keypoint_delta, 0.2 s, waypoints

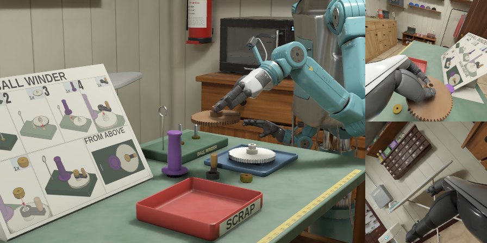R 293 525 2185, -87 -5 -50, -46 -29 84, 96, tips 15 -12 123, 21 106 124, 4 106 125. L 87 250 1267, -78 62 11, 14 0 99, 5, tips 16 -33 124, 16 -62 125, 7 -45 63. Base. Camera 1270, 0 22 98, 100 0 0

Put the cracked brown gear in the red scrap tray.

R500500500 L501503450496500469502500479t502482494i503519493m500500500 B500500500
